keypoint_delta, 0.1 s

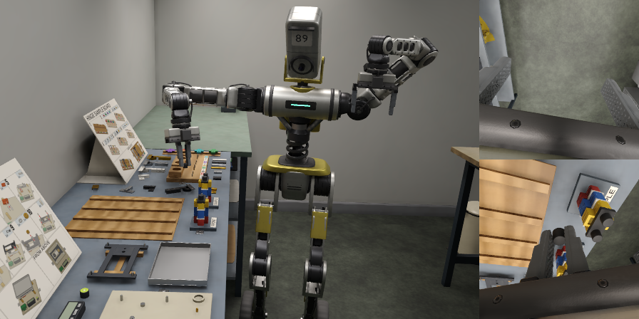R -170 451 1409, 12 97 -22, 88 0 48, 15. L 448 243 1411, 0 100 0, 99 0 -16, 110. Base. Camera 595, 1 29 96, 100 -4 0

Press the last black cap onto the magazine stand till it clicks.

R520499451518500507491500495 L500500500 B500500500
